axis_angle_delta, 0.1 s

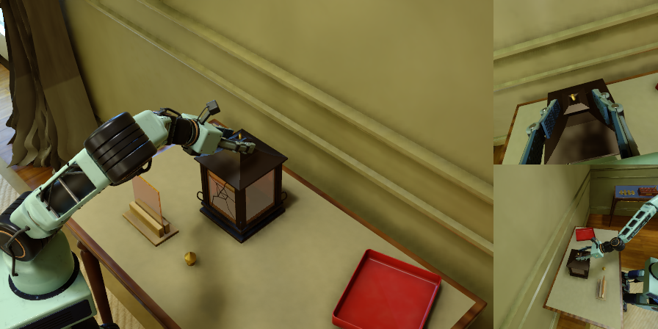R 577 122 274, 78 19 -59, 24 -97 0, 70. Base. Camera 0 -965 1285, 36 65 -66, 87 -50 -2

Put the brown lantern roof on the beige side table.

position: 0.8 0.2 -0.6; rotation: -0.96 -0.11 -0.26 0.2
